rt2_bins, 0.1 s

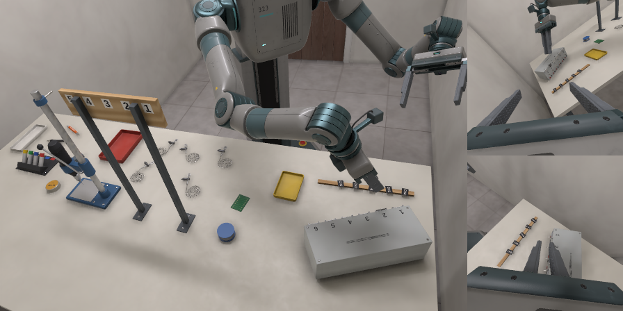R 801 -49 174, 9 49 -87, 98 -19 0, 20. L 635 240 211, 64 -65 -40, -77 -52 -37, 128. Camera 1217 -457 834, -71 12 -70, 31 94 -15

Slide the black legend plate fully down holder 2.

1 128 128 128 128 128 128 215 128 128 128 128 128 128 0
